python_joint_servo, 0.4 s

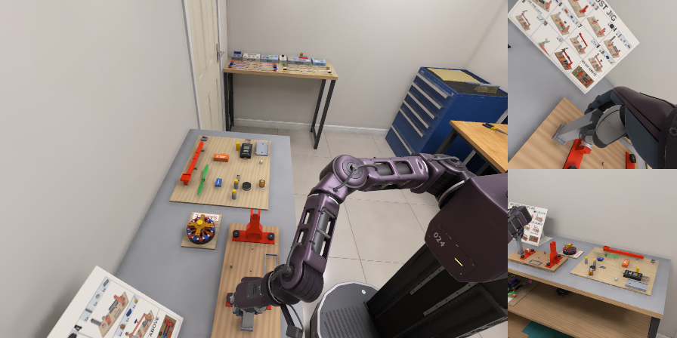R joints 99 4 -112 65 69 -69 85, 636 20 993, -1 -2 -100, 96 -28 -1, 21, tips 13 20 104, 21 54 105, 5 54 106, -8 36 47, -18 35 43. Torso joints 683. Base. Camera 683 207 1614, -16 -73 -66, -98 18 4
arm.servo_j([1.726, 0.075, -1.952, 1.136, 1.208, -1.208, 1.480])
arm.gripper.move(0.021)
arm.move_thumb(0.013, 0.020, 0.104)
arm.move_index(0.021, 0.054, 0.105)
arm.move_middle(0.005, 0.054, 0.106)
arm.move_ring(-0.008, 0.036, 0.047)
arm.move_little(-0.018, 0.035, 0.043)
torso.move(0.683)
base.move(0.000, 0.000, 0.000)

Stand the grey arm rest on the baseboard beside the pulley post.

arm.servo_j([1.719, 0.071, -1.952, 1.123, 1.206, -1.203, 1.473])
arm.gripper.move(0.006)
arm.move_thumb(0.015, 0.036, 0.100)
arm.move_index(0.019, 0.045, 0.103)
arm.move_middle(0.005, 0.047, 0.103)
